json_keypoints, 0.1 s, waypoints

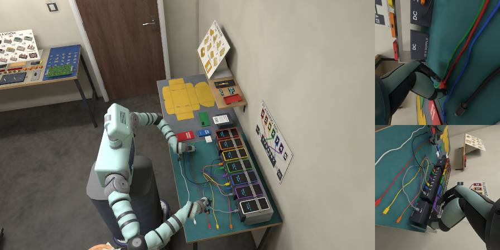R 531 -266 225, 56 -11 -82, 20 98 0, 11, tips 15 23 91, 14 56 92, 6 37 63. L 427 287 16, -8 54 -84, -99 -14 1, 12, tips 13 -22 105, 13 -57 105, 5 -36 63. Base. Camera 446 -914 1635, -2 67 -75, 100 -1 -3
{"right": {"points": [463.5, -253.0, 323.1, 527.9, -281.5, 224.7, 534.0, -251.4, 224.8], "thumb": [14.6, 23.0, 90.9], "index": [14.5, 55.7, 91.6], "middle": [5.5, 36.8, 62.6]}, "left": {"points": [436.5, 221.9, 116.5, 411.0, 284.5, 16.1, 442.2, 289.0, 15.9], "thumb": [12.6, -22.3, 104.7], "index": [12.8, -56.5, 105.2], "middle": [5.3, -36.4, 62.7]}, "base": [0.0, 0.0, 0.000]}

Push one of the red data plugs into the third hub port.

{"right": {"points": [462.8, -253.2, 322.7, 527.5, -281.3, 224.6, 533.6, -252.2, 224.7], "thumb": [14.5, 23.1, 90.9], "index": [15.1, 54.8, 91.5], "middle": [5.5, 36.9, 62.7]}, "left": {"points": [433.8, 220.7, 115.8, 408.4, 283.3, 15.4, 439.4, 287.7, 15.2], "thumb": [12.5, -22.5, 104.7], "index": [12.6, -56.9, 105.2], "middle": [5.3, -36.2, 62.3]}, "base": [0.0, -0.1, 0.000]}
